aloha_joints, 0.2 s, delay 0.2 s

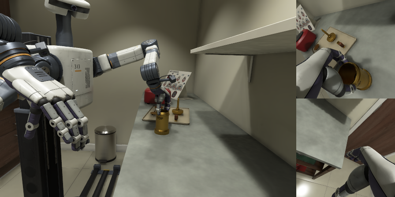R joints -15 58 60 129 77 -105 11, 343 -470 1000, 0 0 -100, 100 0 0, 96, tips 15 -12 123, 21 106 124, 4 106 125, -13 107 122, -28 104 102. L joints 112 21 -114 111 87 -101 153, 484 126 912, 0 0 -100, -37 -93 0, 57, tips 15 -10 124, 24 -82 125, 6 -82 125, -11 -42 56, -22 -42 51. Torso joints 608. Base. Camera 582 -774 1147, -19 96 -19, 98 20 3
[1.951, 0.362, -1.998, 1.935, 1.518, -1.768, 2.669, 0.59, 0.015, -0.010, 0.124, 0.024, -0.082, 0.125, 0.006, -0.082, 0.125, -0.011, -0.042, 0.056, -0.022, -0.042, 0.051, -0.256, 1.020, 1.046, 2.250, 1.349, -1.828, 0.190, 1.00, 0.015, -0.012, 0.123, 0.021, 0.106, 0.124, 0.004, 0.106, 0.125, -0.013, 0.107, 0.122, -0.028, 0.104, 0.102, 0.608, 0.000, 0.000, 0.000]

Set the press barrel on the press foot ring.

[2.011, 0.565, -2.065, 2.200, 1.130, -1.434, 2.078, 0.43, 0.017, -0.040, 0.119, 0.023, -0.067, 0.123, 0.006, -0.067, 0.121, -0.011, -0.043, 0.056, -0.021, -0.041, 0.051, -0.256, 1.022, 1.043, 2.249, 1.348, -1.826, 0.191, 1.00, 0.015, -0.012, 0.123, 0.021, 0.106, 0.124, 0.004, 0.106, 0.125, -0.013, 0.107, 0.122, -0.028, 0.104, 0.102, 0.608, 0.000, 0.000, 0.000]
